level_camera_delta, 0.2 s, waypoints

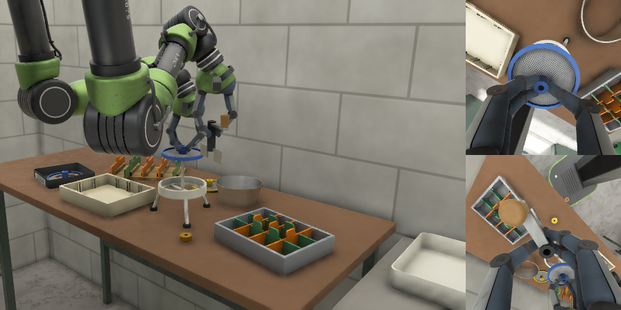R -40 197 992, -3 100 0, -99 -3 -16, 6, tips 0 -11 145, 12 13 145, -12 12 145. L -131 287 1205, -12 99 2, 97 12 -19, 10, tips 0 13 144, 12 -14 145, -12 -13 145. Base. Camera 497, 1 25 97, 100 -3 0

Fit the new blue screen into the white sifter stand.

R500500500500500500494t500529483i500474485m500476488 L500518500500500500490t500473485i500529483m500523488 B500500500
